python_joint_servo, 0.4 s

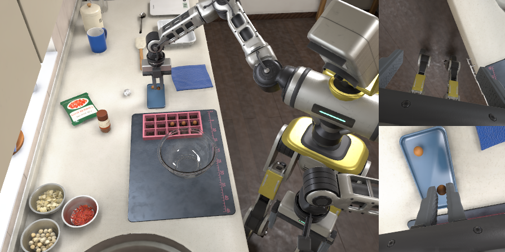R joints 51 129 -91 90 -62 59 -86, 74 -661 64, 0 0 -100, -62 78 0, 14. L joints 109 20 -91 83 -73 97 -116, 462 56 228, 0 0 -100, 0 -100 0, 110. Torso joints 399. Base. Camera 913 60 1011, -56 -38 -73, -56 83 0
right.servo_j([0.885, 2.257, -1.595, 1.576, -1.087, 1.038, -1.497])
right.gripper.move(0.014)
left.servo_j([1.903, 0.344, -1.595, 1.450, -1.270, 1.695, -2.020])
left.gripper.move(0.110)
torso.move(0.399)
base.move(0.000, 0.000, 0.000)

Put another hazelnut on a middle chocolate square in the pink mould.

right.servo_j([0.753, 2.200, -1.362, 1.851, -1.212, 1.007, -1.079])
right.gripper.move(0.012)
left.servo_j([1.902, 0.344, -1.596, 1.450, -1.270, 1.693, -2.020])
